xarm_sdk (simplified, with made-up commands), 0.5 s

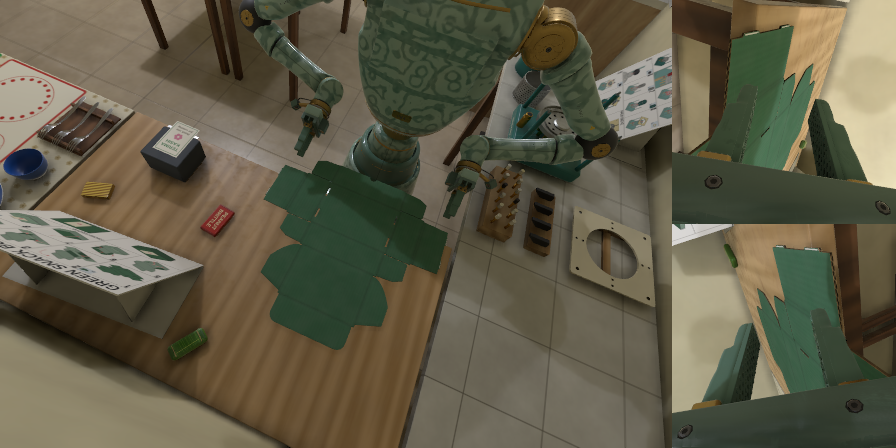R 349 -242 824, 93 -2 -38, -38 1 -93, 40. L 353 240 825, 92 0 -39, 39 -3 92, 40. Base. Camera 920 19 1587, -45 -8 -89, -38 92 12
right.set_servo_cartesian([348.6, -241.6, 823.7, -112.1, -0.1, -91.2])
right.set_gripper_position(309)
left.set_servo_cartesian([353.2, 239.8, 825.1, 112.9, -1.6, 89.1])
left.set_gripper_position(309)
base.move(0.0, 0.0, 0.0)

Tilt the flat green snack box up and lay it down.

right.set_servo_cartesian([346.9, -240.7, 775.7, -95.0, -0.3, -90.5])
right.set_gripper_position(263)
left.set_servo_cartesian([347.9, 240.9, 777.3, 96.1, -1.9, 90.1])
left.set_gripper_position(263)
base.move(0.1, 0.0, 0.0)
